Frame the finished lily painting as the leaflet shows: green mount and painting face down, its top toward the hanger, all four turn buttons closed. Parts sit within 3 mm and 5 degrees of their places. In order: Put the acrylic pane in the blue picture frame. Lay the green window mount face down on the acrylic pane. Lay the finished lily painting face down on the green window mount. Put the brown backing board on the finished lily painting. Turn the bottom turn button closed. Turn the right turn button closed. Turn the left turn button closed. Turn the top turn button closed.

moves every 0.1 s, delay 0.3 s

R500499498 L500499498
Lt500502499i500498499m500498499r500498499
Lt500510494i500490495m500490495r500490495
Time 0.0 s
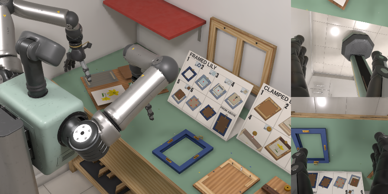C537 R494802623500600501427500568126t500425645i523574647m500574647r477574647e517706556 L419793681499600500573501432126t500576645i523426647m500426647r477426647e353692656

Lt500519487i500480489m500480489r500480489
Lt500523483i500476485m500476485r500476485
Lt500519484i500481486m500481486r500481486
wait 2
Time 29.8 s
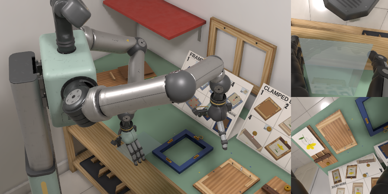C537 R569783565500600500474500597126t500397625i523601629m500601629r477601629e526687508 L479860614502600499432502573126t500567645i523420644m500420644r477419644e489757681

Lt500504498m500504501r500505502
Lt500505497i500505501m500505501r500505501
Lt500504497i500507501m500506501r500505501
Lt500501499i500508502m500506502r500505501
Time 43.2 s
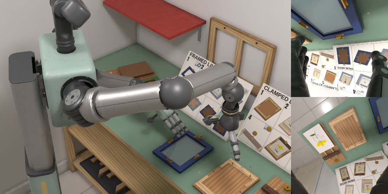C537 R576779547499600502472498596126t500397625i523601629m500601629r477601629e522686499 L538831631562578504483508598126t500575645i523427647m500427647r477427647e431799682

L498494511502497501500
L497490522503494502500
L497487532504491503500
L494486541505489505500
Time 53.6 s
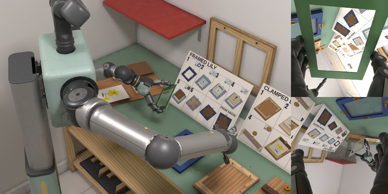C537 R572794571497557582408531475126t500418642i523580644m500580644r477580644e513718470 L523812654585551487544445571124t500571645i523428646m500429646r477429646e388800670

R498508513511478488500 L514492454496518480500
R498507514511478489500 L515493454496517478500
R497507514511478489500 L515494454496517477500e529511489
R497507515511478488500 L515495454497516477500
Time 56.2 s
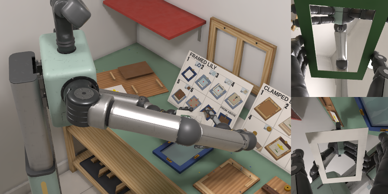C537 R563806597439536571485583446126t500418642i523580644m500580644r477580644e534737514 L544801593560469426519416551124t500571645i523428646m500429646r477429646e426808661

hold
hold
hold
hold
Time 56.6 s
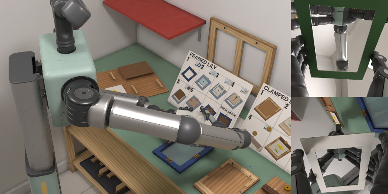C537 R560808600439536571485583446126t500418642i523580644m500580644r477580644e534737515 L544801593560469426519416551124t500571645i523428646m500429646r477429646e426808661

R499499500
R499499499
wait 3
R498500501t500507503i500496502m500496502r500496502
R497500502t500509503i500494503m500494503r500494503
Rt500507503
Rt500498499i500495501m500495501r500495501
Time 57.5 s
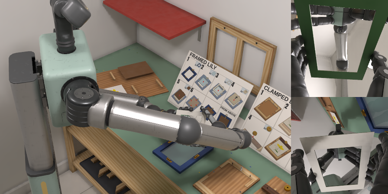C537 R560808600439536571485583446126t500418642i523580644m500580644r477580644e534737515 L544801593560469426519416551124t500571645i523428646m500429646r477429646e426808661

Rt500495498i500496501m500496501r500496501
Ri500495500m500495500r500495500
Ri500495500m500495500r500495500
Ri500495500m500495500r500495500
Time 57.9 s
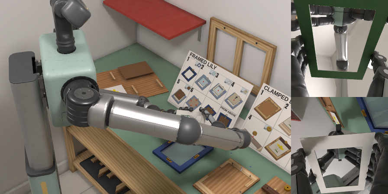C537 R560808601439536571485583446126t500423644i523573646m500573646r477573646e534737515 L544801593560469426519416551125t500571645i523428646m500429646r477429646e426808661

Ri500495500m500495500r500499500
Rt500508504i500499501m500499501r500499501 L499500500
Rt500512505i500498501m500498501r500497501
Rt500515506i500495502m500495502r500494502
Ri500492502m500492502r500493502
hold
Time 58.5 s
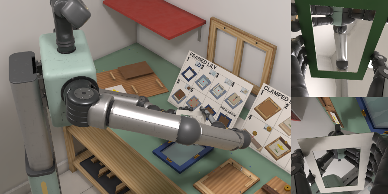C537 R560808600439536571485583446126t500419642i523566646m500567646r477568646e534737515 L544801593560469426519416551125t500571645i523429646m500429646r477429647e426808661

Lt500498500i500503500m500503501r500503500
R499499500t500511504 Lt500499500i500501500m500501500r500501500
L498500501t500499500i500499500m500499500r500499500
R499498499 Lt500499501
R500498499 L497500502t500500501m500499500
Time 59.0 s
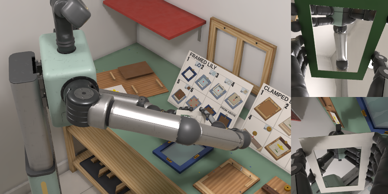C537 R560808600439536571485583446126t500423644i523568647m500568647r477568647e534738515 L544801593560469426519416551126t500573644i523429646m500429646r477429646e426808661

R501498497 L496501505i500499500r500499500e500500500
R501497496499501501500 L493502509t500502501i500497500m500497500r500497500e496500502
R500498494496505502500 L486505517500500501500t500506499i500494498m500494499r500494498e487499507
R497500494494509504500 L478509526499498504500t500507497i500493497m500493498r500493497e475498511
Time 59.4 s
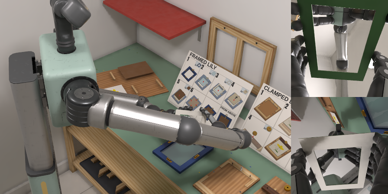C537 R560808600439536571485583446126t500423644i523567647m500568647r477568647e534737515 L543802594560469426519416551126t500574644i523427646m500427645r477427646e425808661

R492503495490514506500 L472511534497494508500i500496498m500496498r500496498e460497508
R487505497487518507500 L468511538496491512500e449496501
R486506498486519508500 L468511539495489516500e444493495
R485508498485520508500e491493473 L469511540494487518500e444490491
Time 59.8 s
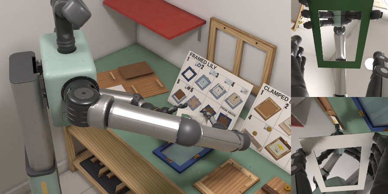C537 R560809598445538574475578442126t500423644i523567647m500568647r477568647e533735511 L537805603563471428522417552126t500580643i523421644m500421644r477421644e418807664

R486508499485520508500t500510504i500492502m500492502r500493502 L470510541494486519500e446486488
R486507499486519508500 L471510540494486520500e450483487
R486508500486520508500 L470510540493486521500e453481486
R485508500485520508500 L470510540493485521500
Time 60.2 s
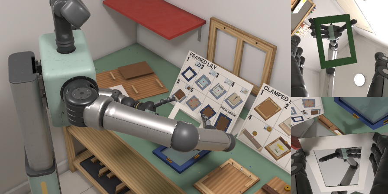C537 R555812597463549579449560439126t500423644i523567647m500568647r477568647e530729498 L523811620580484442531429563126t500581642i523420644m500420643r477420644e393804662

R485507500485520509500 L471509540494485521500
R485507500486520509500 L471509541494485521500
R486508500486519508500 L471510540494485521500
R486508501485519508500 L472509540494485521500
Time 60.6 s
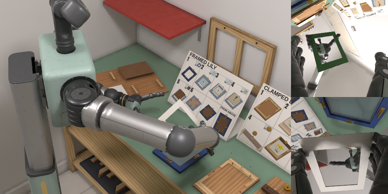C537 R549816597480562575425539447126t500422644i523567647m500567647r477567647e527726490 L510816639592508462536447577126t500582642i523420644m500420643r477420644e372795656

R486508502485520508500 L472509541493485521500
R485508501485520508500e507494514 L472509541493485521500e486484508
R485508501486520508500e509493518 L473509541494485521500
R486508501486519508500 L473509540494485521500
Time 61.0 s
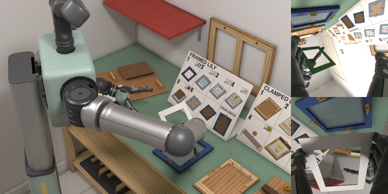C537 R544820597492576565408519467126t500422644i523567647m500567647r477567647e527725489 L498820657592535481531466589126t500582642i523420644m500420643r477420644e359785655

R486509501485520509500 L473510540494485522500
R486509501485520509500 L473510541493485522500
R487508501486520508500 L473509541493485522500
R487508501485520508500 L474510541493485522500
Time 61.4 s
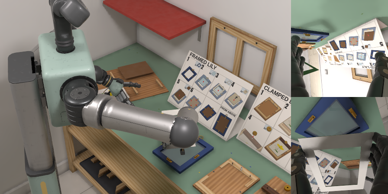C537 R538825596499588548400502494126t500422644i523567647m500567647r477567647e530723496 L485825675578562496518484597126t500582642i523420644m500420643r477420644e354778662

R487508501485520509500 L474510540494485522500e524482554
R487509500486520509500e506501537 L474510540494485522500e529487548
R487510500486520508500 L474511541493485522500e533479550
R487510500486519508500 L474511541493486522500e535468551
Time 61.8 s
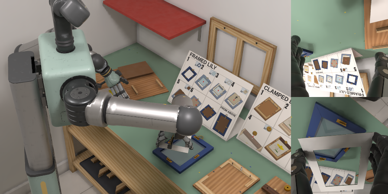C537 R532829597499596528404491526126t500422644i523567647m500567647r477567647e534723510 L473831693554584503498497600126t500582642i523420644m500420643r477420644e357768684

R487512500486519509500 L474513539493486522500e537466546
R488513500486519509500 L475515537494486521500e539467540
R489514499487517507500 L481514530495489517500e534472531
R491515499490513505500 L486513521497492512500e528476523
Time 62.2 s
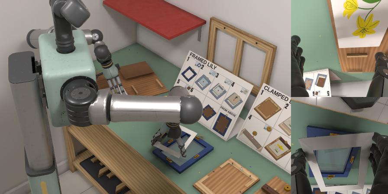C537 R527834597491599508417488555126t500422644i523567647m500567647r477567647e536724525 L460836712524597503477503597126t500582642i523420644m500420643r477420644e369759704

R495512499495508503500 L491509510499496506500e518482514
R497507498498503501500 L496504502500499502500e511488508
hold
L499499499500500500500
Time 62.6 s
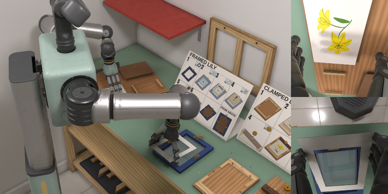C537 R522841597482598494434492574126t500422644i523567647m500567647r477567647e535730537 L452843724502600499461502592126t500582642i523420644m500420643r477420644e382747718

hold
hold
R500500499
hold
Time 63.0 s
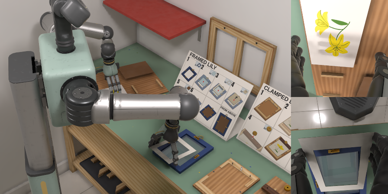C537 R522842597481598493435493575126t500422644i523567647m500567647r477567647e535732539 L452844724501600498461502592126t500582642i523420644m500420643r477420644e384744719

L499498498
L499498497
hold
hold
hold
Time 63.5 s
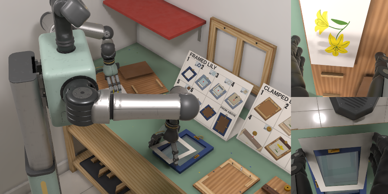C537 R522842597481598494435493575126t500422644i523567647m500567647r477567647e535732539 L452844724501600498461502592126t500582642i523420644m500420643r477420644e384744719

Lt500492502i500489494m500491495r500489494
hold
Li500491495m500492496r500490495
Lt500496501i500495497m500495498r500495497
Lt500496501m500496498
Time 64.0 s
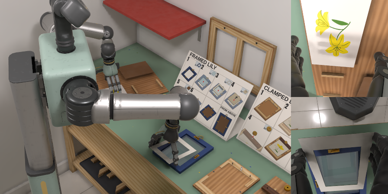C537 R522842597481598494435493575126t500422644i523567647m500567647r477567647e535732539 L452844724501600498461502592126t500578643i523415641m500416641r477415641e384744719

hold
Lt500497501
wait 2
R493503497501501499500 L500500498
R488508497501502499500 L500502498t500499500
R496511502501502499500 L500504498
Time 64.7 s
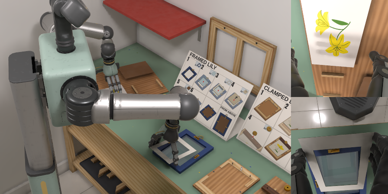C537 R522842597481598494435493575126t500422644i523567647m500567647r477567647e535732539 L452844724501600498461502592126t500570645i523408637m500408637r477408637e384744719

R506512507 L500505498500501501500t500499500
R508510508 L500506498t500499500
R506508507501500499500 L500506498t500498500
R504506503 L499505497
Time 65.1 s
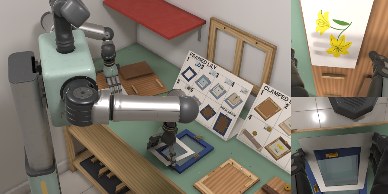C537 R521846597483598495436493577126t500422644i523567647m500567647r477567647e535734538 L452846724501600498461502592126t500569645i523408637m500408637r477408637e385744720

R501505500 L499504497501501500500
R500503498 L499505498
R501501497 L500505499
R502500497 L500505499
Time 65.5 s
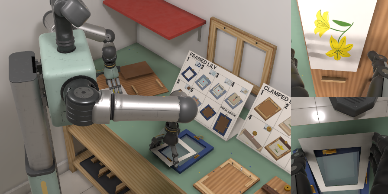C537 R523850600483599496436493577126t500422644i523567647m500567647r477567647e534737542 L453849723500600498462502592126t500567645i523408637m500408637r477408637e387743721

R501501498 L499505499
R500502499499500499500 L499504499
R499504499498500498500 L499503499t500501500
R499504500498500497500 L499504499
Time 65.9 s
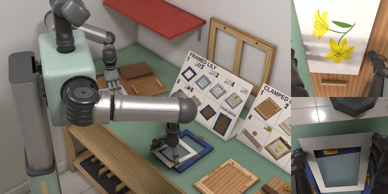C537 R524850599483599496436492577126t500422644i523567647m500567647r477567647e534738541 L453851723500600499463501593126t500567645i523408637m500408637r477408637e389743722

R500503500 L499503499
R501503501499500499500 L499502499
R502503501 L499503499
R502503502 L500502499
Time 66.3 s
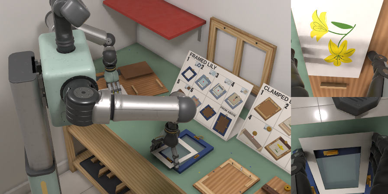C537 R524852600486599494436496577126t500422644i523567647m500567647r477567647e533738544 L453854723500600499463501593126t500568645i523408637m500408637r477408637e390743722

R502503501 L500501500
L499500499
R501503499
hold
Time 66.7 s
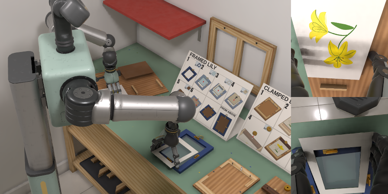C537 R525852601486599494436496576126t500422644i523567647m500567647r477568647e533739544 L453855723500600499463501593126t500568645i523408637m500408637r477408637e390744722

hold
R501501499
R501498499
R502493500499500500500
R503489500499499501500
R504487500500498502500 Lt500498500
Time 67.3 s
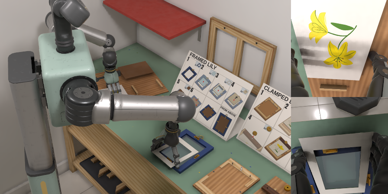C537 R525852601486599494436496576126t500422644i523567647m500567647r477568647e533739545 L453855723500600499463501593126t500568645i523408637m500408637r477408637e390744722

R505487500500498503500 Lt500499500
R505489499
R504492500500499502500
hold
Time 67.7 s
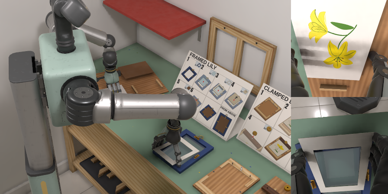C537 R526848601485599493435496575126t500422644i523567647m500567647r477567647e533736545 L453855723500600499463501593126t500568645i523408637m500408637r477408637e390744722

R500498499
hold
hold
L499499499
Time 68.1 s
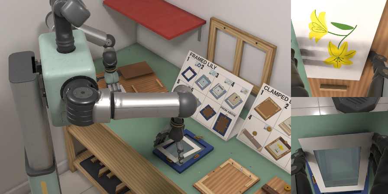C537 R528845601482598492433494574126t500422644i523567647m500567647r477567647e534734545 L453855723500600499463501593126t500567645i523408637m500408637r477408637e390744722

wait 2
R500500498 Lt500499500
Lt500500499
Lt500503498
Lt500501499
Lt500499500
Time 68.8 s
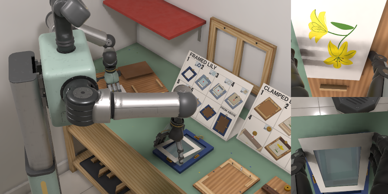C537 R528845601482598492433494574126t500422644i523567647m500567647r477567647e534734545 L453855723500600499462501593126t500567645i523408637m500408637r477408637e390744722

R501500501 Lt500499501
R505500506
R508500509 Lt500500501
R510502511 Lt500501501
R509503509
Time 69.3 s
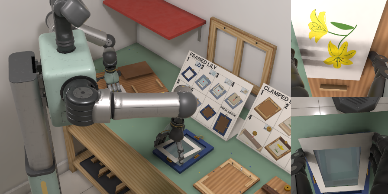C537 R529845601482598492434494574126t500422644i523567647m500567647r477567647e533734545 L453855723500600499463501593126t500567644i523408637m500408637r477408637e390744722

R505504506 Lt500499500
R503504503 Lt500501499
R501505501 Lt500505497
R501504499 Lt500503498
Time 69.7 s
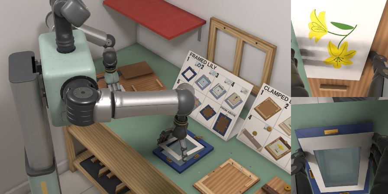C537 R533846606482598492433494574126t500422644i523567647m500567647r477567647e532735551 L453855723500600499462501593126t500568645i523408637m500408637r477408637e390744722

R501502498 Lt500498500
R501501497
R501500497 Lt500497502
R501501498500499499500
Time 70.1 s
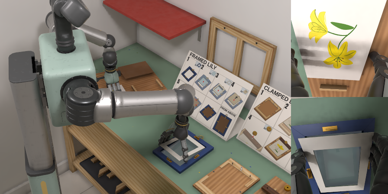C537 R534848607482598492433494574126t500422644i523567647m500567647r477567647e531737552 L453855723500600499463501593126t500571643i523408637m500408637r477408637e390744722

R500503499499499498500
R499504500498500498500 Lt500500501
R500504500498500498500 Lt500499500
R500502501e497498508 Lt500501499
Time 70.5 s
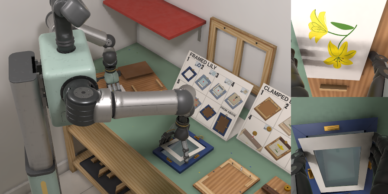C537 R535849607483598492433494574126t500422644i523567647m500567647r477567647e531737552 L453855723500600499463501593126t500568645i523408637m500408637r477408637e390744722

R501501501 Lt500505497
R501500501 Lt500506497
R501500500 Lt500499500
R501499500
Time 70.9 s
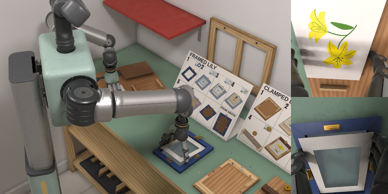C537 R535851607485598490433498574126t500422644i523567647m500567647r477567647e530738556 L453855723500600499463501593126t500567645i523408637m500408637r477408637e390744722

Lt500496502
hold
hold
Rt500505502i500496501m500496501r500497501
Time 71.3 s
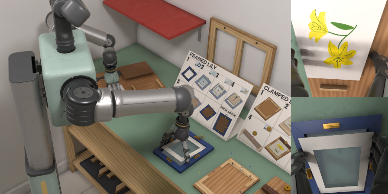C537 R536851608485598490433498574126t500422644i523567647m500567647r477567647e530738557 L453855723500600499463501593126t500570643i523408637m500408637r477408637e390744722

R499498499t500501500i500500501m500500501r500500501 L499498499
Rt500499500i500501500m500501500r500501500
R499498499
R499497499t500499500i500501500m500501500r500501500
R499495499
R499489499501500499500t500496497i500505500m500505500r500505499
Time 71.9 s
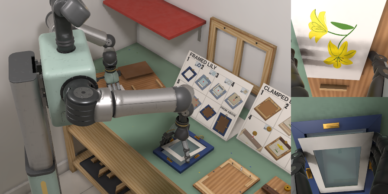C537 R536851608485598490433498574126t500421643i523568647m500568647r477568647e530737556 L453855723500600499463501593126t500567645i523408637m500408637r477408637e390744722

R500483498502500497500t500495496i500511496m500511496r500510496
R501480497504499493500t500497497
R500481497506499491500t500500499i500506497m500506497
R500485497506500491500t500502501r500503499
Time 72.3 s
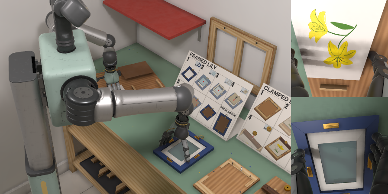C537 R535848608486598490433498574126t500419643i523570647m500570647r477570647e531736555 L453855723500600499463501593126t500567645i523408637m500408637r477408637e390744722

R500490498505500493500
R500494500503500496500
hold
hold
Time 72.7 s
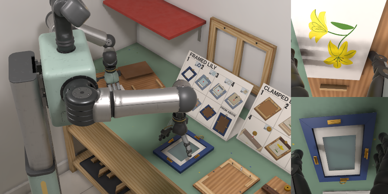C537 R536841607497600497432500573126t500417640i523579643m500579643r477579644e534730547 L453855723500600499463501593126t500567645i523408637m500408637r477408637e390744722

hold
R499500498 Li500505504m500506504r500506504
Li500516509m500516509r500516509
Li500512507m500512507r500512507
